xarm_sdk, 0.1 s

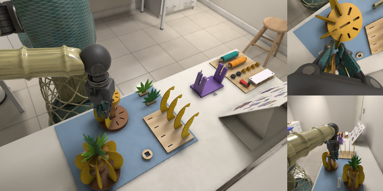R 608 102 165, 2 0 -100, 57 82 1, 13. Camera 1047 52 760, -59 27 -76, 36 93 5
arm.set_servo_cartesian([608.1, 101.9, 165.4, 179.4, 0.6, 145.3])
arm.set_gripper_position(99)

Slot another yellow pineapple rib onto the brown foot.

arm.set_servo_cartesian([610.2, 106.3, 199.3, 179.4, 0.6, 144.0])
arm.set_gripper_position(190)
